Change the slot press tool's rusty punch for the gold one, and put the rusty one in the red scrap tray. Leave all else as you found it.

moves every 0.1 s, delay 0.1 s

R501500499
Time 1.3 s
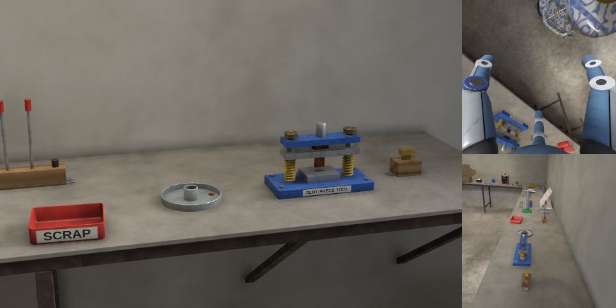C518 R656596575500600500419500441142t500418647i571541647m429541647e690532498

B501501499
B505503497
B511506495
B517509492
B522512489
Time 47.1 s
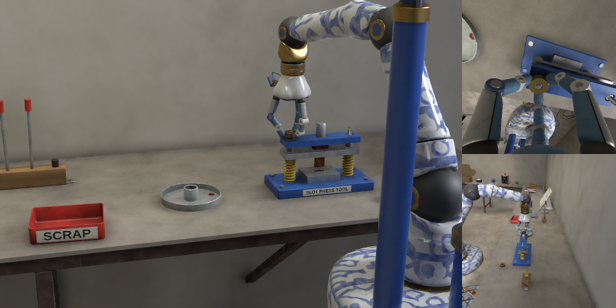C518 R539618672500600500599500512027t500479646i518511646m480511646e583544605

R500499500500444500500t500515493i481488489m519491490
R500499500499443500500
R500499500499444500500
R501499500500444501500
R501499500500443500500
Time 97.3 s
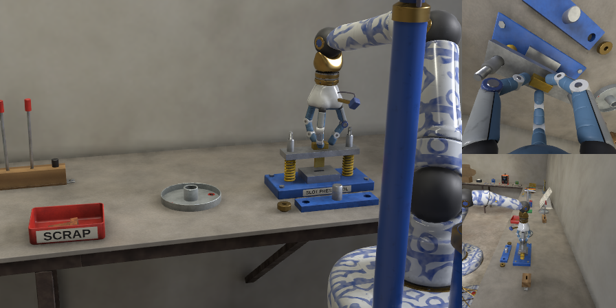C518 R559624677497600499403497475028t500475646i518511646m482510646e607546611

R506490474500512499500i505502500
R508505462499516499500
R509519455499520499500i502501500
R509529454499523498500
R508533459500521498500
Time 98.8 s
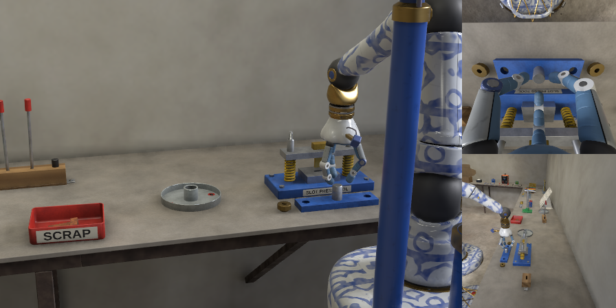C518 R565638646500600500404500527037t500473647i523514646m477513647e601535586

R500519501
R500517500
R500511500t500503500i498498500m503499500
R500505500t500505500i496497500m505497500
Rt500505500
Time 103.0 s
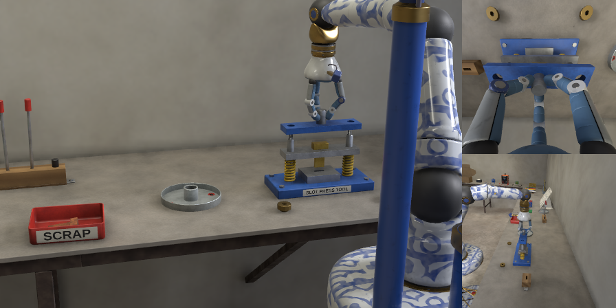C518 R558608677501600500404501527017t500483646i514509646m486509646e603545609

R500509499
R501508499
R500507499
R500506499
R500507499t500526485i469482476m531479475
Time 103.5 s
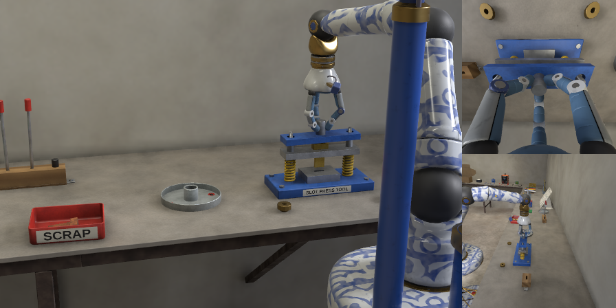C518 R558615677501600500404501527017t500483646i514509646m486509646e603545609

Rt500509496i488493494m512492494
Rt500499500i500501500m500500501
Rt500499500i501501500m499501500
R500501499t500499500i501501500
Rt500499500i502501500m499501499
Rt500495500i505503500m495503499
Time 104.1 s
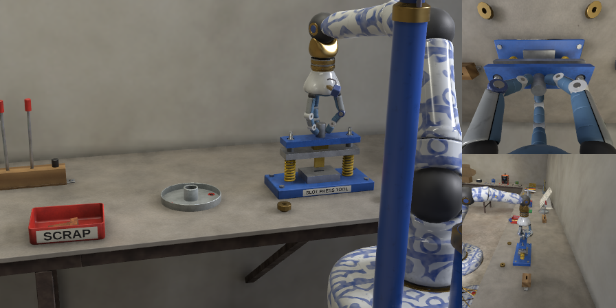C518 R558616677501600500404501527023t500480647i516510646m483510647e603545610

Rt500490500i507504500m491505499
Rt500492500
Rt500496500i504502500m496502500
hold
R500499500
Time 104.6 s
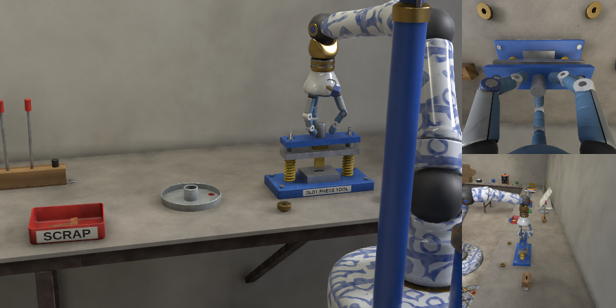C518 R558616677501600500404501527040t500471647i523514647m475515646e603545610

R500494500
R501487500
R502478498500503500500
R505472497501507500500t500497500i503502500m498501500
R514477493501509500500i504502500m497501500
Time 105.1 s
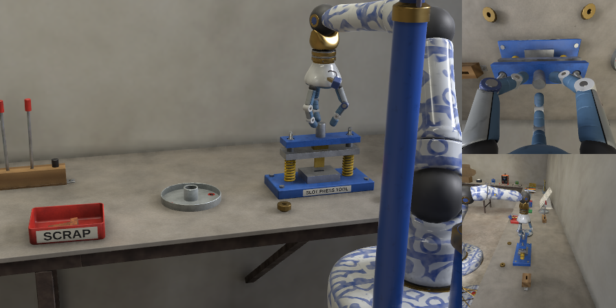C518 R558610676501600500405501530040t500471647i524514647m475515646e603544608

R524488488500512500500t500497500
R533503483499517500500m498501500
R539516479499521500500
R541526478500524500500
R540532479500526500500
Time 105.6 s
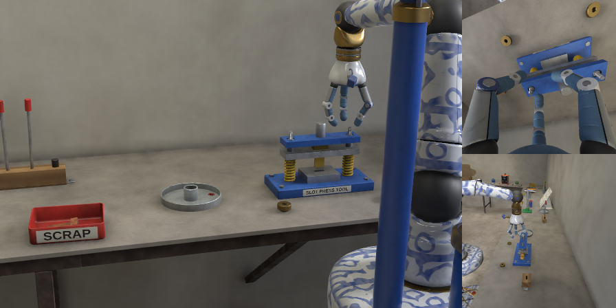C518 R574610668501600500418500557048t500468647i528516647m472516646e605538595

R537536480500526500500
R535538481500526500500
R532541483500526500500
R529543485500524500500
R523541488500519500500
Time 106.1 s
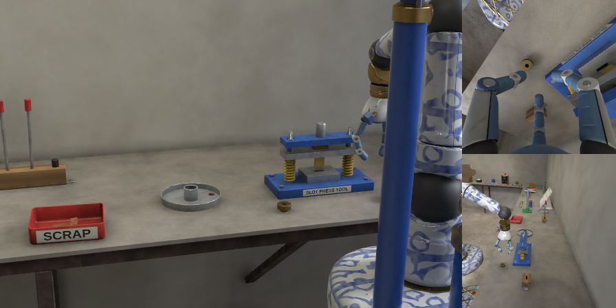C518 R593631658500600500454500589048t500468647i528516647m472516647e605535584

R516535492500514500500
R508525495500509500500
R503516498500505500500e508503508
R501507499500502500500
R500502500500501500500
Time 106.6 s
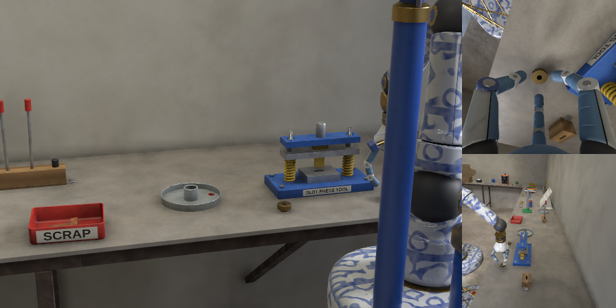C518 R599645655500600500473500596048t500468647i528516647m472516647e608536588

hold
R500499500
hold
hold
R500502501500504500500t500502499i497499499m502499499
R500505502500509500500t500506498i492496498m507496498
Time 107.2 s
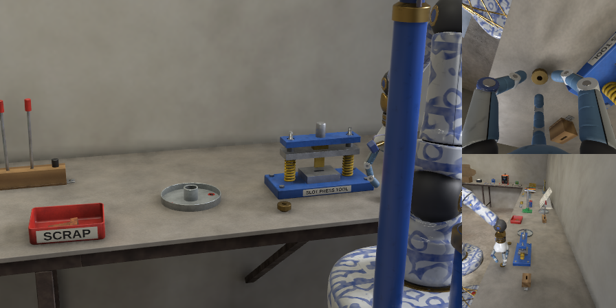C518 R599645655500600500473500596048t500468647i528516647m472516647e609536589

R500510502500514500500t500502499i497499499m502499499
R500515501500517500500t500506499i493496498m507496498
R500514500500512500500t500498501i504502501m497502501
R500509500500505500500t500499501i501500501m499500501
R500505500500502500500t500502501i499499502m501500502
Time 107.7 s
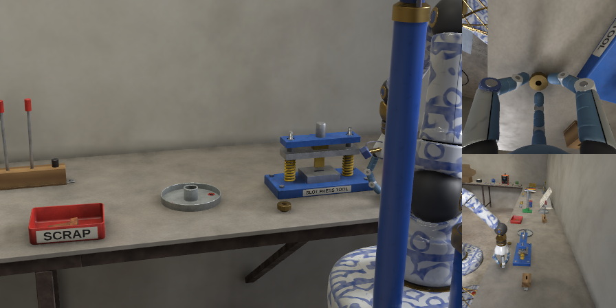C518 R599651656500600500495500600035t500473645i522513645m478513645e610537593

Ri498498501
Rt500504500i497498500m503498500
Rt500504500i496497500m504497500
Rt500504500i496498500m504497500
Rt500499500i498499500m504498500
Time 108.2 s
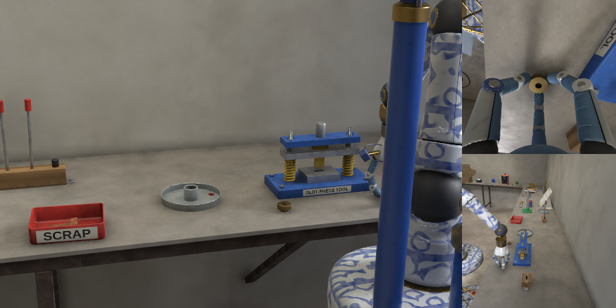C518 R599652656500600500497500600032t500476646i521512647m479512646e610538594

Rt500501500m501500500
Rt500506498i492495497m507496497
Rt500512495i486492493m513493493
Rt500511496
R500499500m512493494
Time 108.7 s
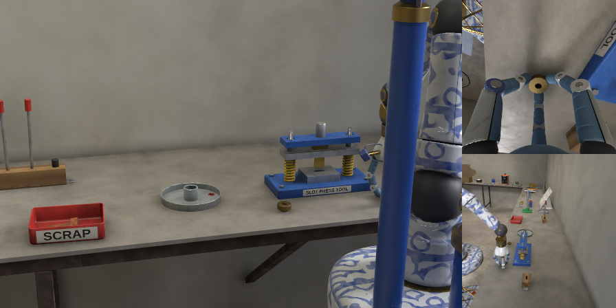C518 R599652656500600500497500600028t500478646i519511647m481511646e610538594

R500494500500497500500m511493495
R500487500500492500500
R499478501500481500500i488492494
R498471503500469500500
R496467505500458500500t500511495i487491493m513492493
